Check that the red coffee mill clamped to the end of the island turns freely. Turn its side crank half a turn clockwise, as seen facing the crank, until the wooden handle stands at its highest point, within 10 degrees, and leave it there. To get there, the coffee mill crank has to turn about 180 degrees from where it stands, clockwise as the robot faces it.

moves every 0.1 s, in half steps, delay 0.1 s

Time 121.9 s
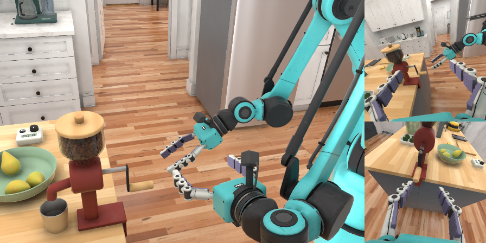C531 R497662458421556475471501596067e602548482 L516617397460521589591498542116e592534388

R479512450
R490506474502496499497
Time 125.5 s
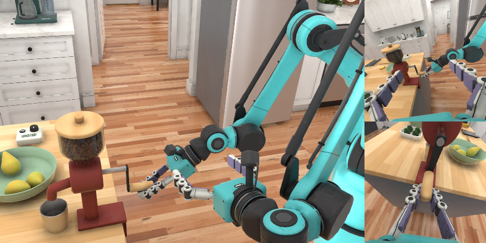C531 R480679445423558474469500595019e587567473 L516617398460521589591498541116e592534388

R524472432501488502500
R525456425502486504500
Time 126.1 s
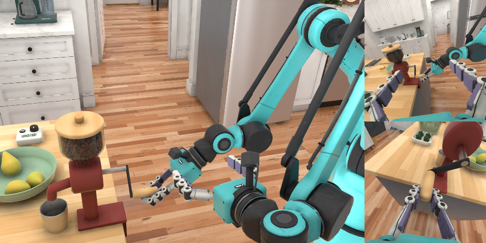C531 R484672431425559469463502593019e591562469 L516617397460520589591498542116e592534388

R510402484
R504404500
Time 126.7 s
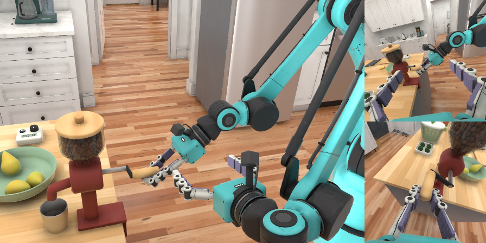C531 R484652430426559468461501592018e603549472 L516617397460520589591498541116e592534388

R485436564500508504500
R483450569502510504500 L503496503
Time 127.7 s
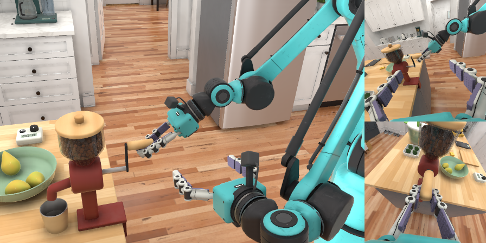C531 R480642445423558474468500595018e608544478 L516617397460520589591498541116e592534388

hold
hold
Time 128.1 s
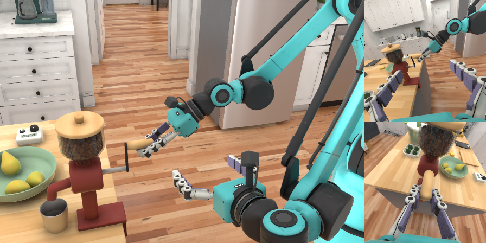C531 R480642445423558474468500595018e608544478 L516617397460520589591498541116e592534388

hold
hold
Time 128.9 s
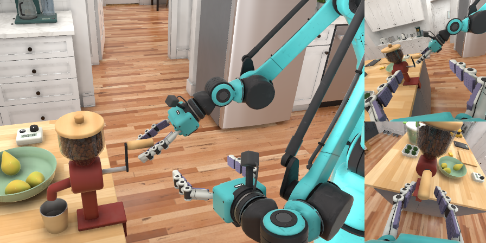C531 R481641447422558475469500595055e608544478 L516617397460521589591498541116e592534388

R602426531
R602426531
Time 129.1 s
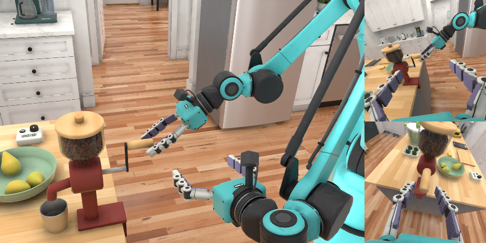C531 R487637449422558475469500595056e614540480 L516617398460520589591498541116e592534388

R589436527
R561456518
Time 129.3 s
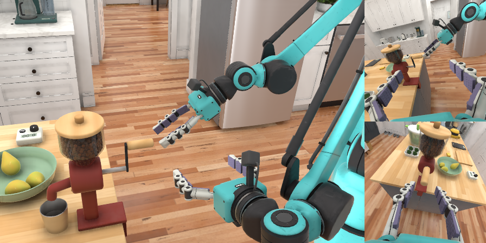C531 R497630452422558475469500595056e627533483 L516617398460520589591498541116e592534387

hold
hold
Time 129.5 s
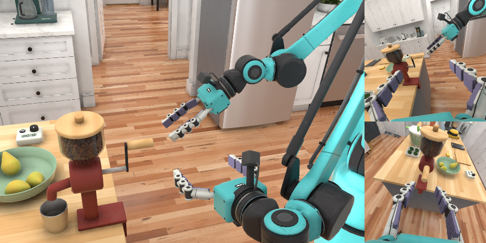C531 R500628453422558475469500595056e630532483 L516617398460520589591498541116e592534387

hold
hold
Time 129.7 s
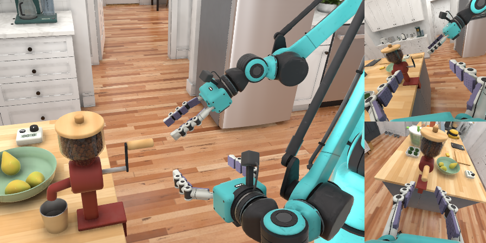C531 R500627453422558475469500595056e632532484 L516617398460520589591498541116e592534387

hold
hold
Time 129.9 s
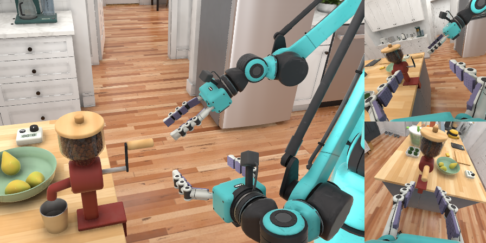C531 R500627453422558475469500595056e632532484 L516617398460521589591498541116e592534387

hold
hold
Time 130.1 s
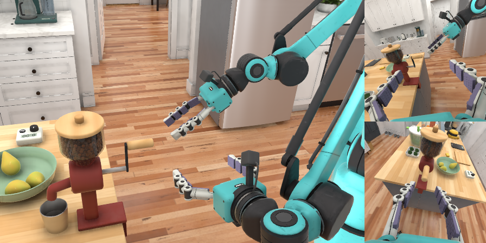C531 R500627453422558475469500595056e632532484 L516617398460521589591498541116e592534388

hold
hold
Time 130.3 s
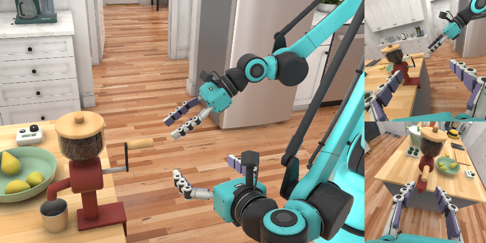C531 R500627453422558475469500595056e632532484 L516617398460521589591498541116e592534388

hold
hold
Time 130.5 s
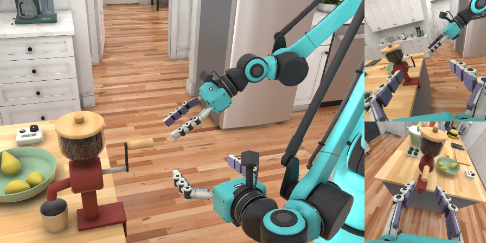C531 R500627453422558475469500595056e632532484 L516617398460521589591498541116e592534387

hold
hold
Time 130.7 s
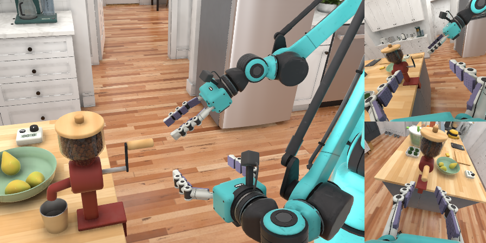C531 R500627453422558475469500595056e632532484 L516617398460521589591498541116e592534387

done
